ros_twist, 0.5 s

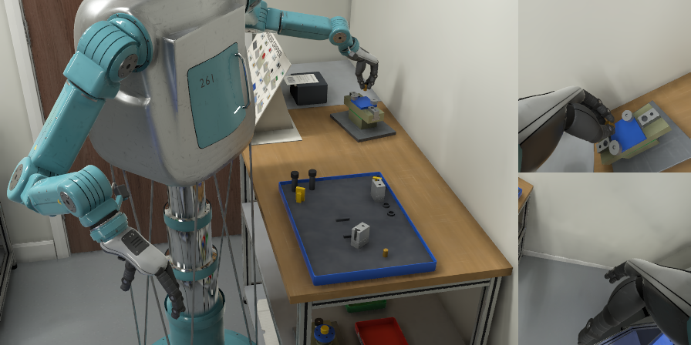R 287 -482 1093, 0 0 -100, 100 0 0, 96, tips 15 -12 123, 21 106 124, 4 106 125. L 175 743 999, 0 0 -100, -51 -86 0, 3, tips 15 -39 124, 24 -57 125, 6 -56 125. Base. Camera 910 -1150 1888, -44 73 -52, 86 51 -1

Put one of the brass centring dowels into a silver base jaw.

right_twist: {linear: {x: 0.000, y: 0.000, z: 0.000}, angular: {x: 0.00, y: 0.00, z: 0.00}}
right_gripper: {position: 0.096}
right_thumb: {thumb_x: 0.000, thumb_y: 0.000, thumb_z: 0.000}
right_index: {index_x: 0.000, index_y: 0.000, index_z: 0.000}
right_middle: {middle_x: 0.000, middle_y: 0.000, middle_z: 0.000}
left_twist: {linear: {x: -0.070, y: 0.051, z: -0.054}, angular: {x: 0.01, y: 0.01, z: 0.08}}
left_gripper: {position: 0.000}
left_thumb: {thumb_x: 0.000, thumb_y: 0.000, thumb_z: 0.000}
left_index: {index_x: 0.000, index_y: 0.000, index_z: 0.000}
left_middle: {middle_x: 0.000, middle_y: 0.000, middle_z: 0.000}
cmd_vel: {linear: {x: 0.000, y: 0.000}, angular: {z: 0.000}}
